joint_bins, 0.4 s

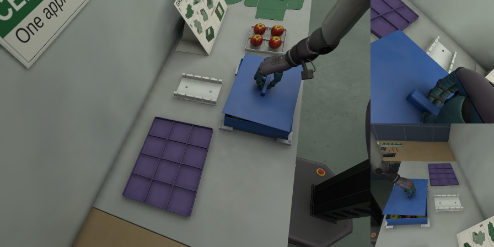R joints 44 46 3 126 -52 -30 9, 405 -177 128, 1 0 -100, 100 6 1, 11, tips 16 32 125, 21 59 125, 5 57 125, -13 55 122, -27 54 109. Torso joints 869. Base. Camera 451 376 770, 27 -42 -87, -94 -33 -13

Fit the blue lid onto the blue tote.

128 129 127 128 129 126 127 0 127 129 128 128 128 128 128 128 128 128 130 129 128 128 128 128 128 128 128
